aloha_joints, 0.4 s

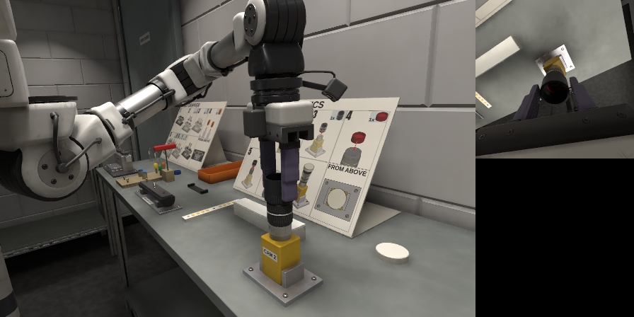R joints -23 111 72 120 63 95 94, 520 -256 155, 1 1 -100, -26 -97 -1, 52. Torso joints 594. Base. Camera 249 -555 289, 55 81 -22, 82 -57 -6
[-0.406, 1.940, 1.248, 2.096, 1.099, 1.653, 1.636, 0.47, 0.594, 0.000, 0.000, 0.000]

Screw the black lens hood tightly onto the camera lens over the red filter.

[-0.413, 1.946, 1.249, 2.098, 1.098, 1.643, 0.661, 0.47, 0.594, 0.000, 0.000, 0.000]
